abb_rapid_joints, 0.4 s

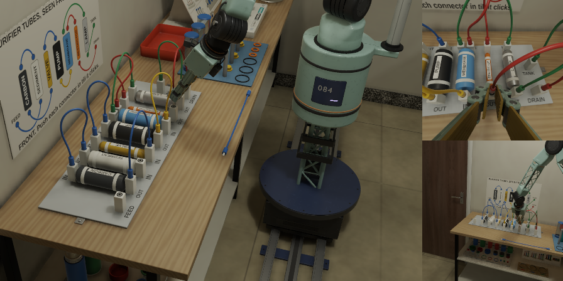R joints 30 38 118 -67 33 132, 573 -501 122, -11 -51 -85, -98 21 1, 13. Torso joints 155. Base. Camera 2062 -25 1075, -79 -18 -59, -26 96 5
MoveAbsJ [29.6,37.6,117.9,-66.7,32.7,132.3], vmax, fine, tool0;
g_MoveTo 13.4;
Set_torso [155.1];
Set_base [0.0,0.0,0.0];

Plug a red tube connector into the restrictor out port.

MoveAbsJ [29.8,38.6,118.1,-68.0,31.8,133.9], vmax, fine, tool0;
g_MoveTo 0.0;
Set_base [0.1,0.0,0.0];
